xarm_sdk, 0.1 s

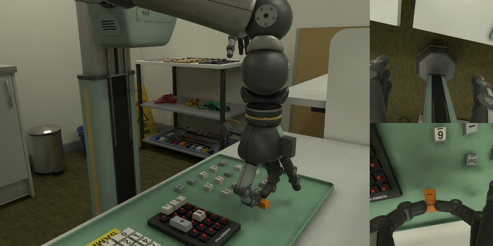R 646 -389 39, 1 2 -100, 25 97 2, 10, tips 0 -15 129, 23 92 138, 0 12 130, -23 91 139. L 400 97 276, 0 0 -100, 0 -100 0, 126, tips 0 76 145, 23 -74 147, 0 -74 147, -23 -74 147. Base. Camera 799 -881 327, -51 81 -27, 85 53 -2
right.set_servo_cartesian([646.3, -388.9, 39.4, 178.9, 0.2, 165.4])
right.set_gripper_position(66)
right.move_thumb(0.0, -15.5, 128.7)
right.move_index(23.0, 92.2, 137.8)
right.move_middle(0.0, 12.0, 130.1)
right.move_ring(-23.0, 90.8, 138.7)
left.set_servo_cartesian([399.9, 96.8, 275.8, -180.0, 0.1, 0.1])
left.set_gripper_position(850)
left.move_thumb(0.0, 75.7, 144.9)
left.move_index(23.0, -74.1, 146.5)
left.move_middle(0.0, -74.1, 146.5)
left.move_ring(-23.0, -74.1, 146.5)
base.move(0.0, 0.0, 0.0)

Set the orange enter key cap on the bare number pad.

right.set_servo_cartesian([607.4, -420.6, 46.4, 178.8, 0.2, 167.5])
right.set_gripper_position(0)
right.move_thumb(0.0, -13.1, 127.2)
right.move_index(23.0, 91.8, 138.4)
right.move_middle(0.0, 7.5, 128.0)
right.move_ring(-23.0, 89.3, 139.6)
left.set_servo_cartesian([399.3, 95.7, 276.1, -179.9, 0.1, 0.0])
base.move(0.0, 0.1, 0.0)
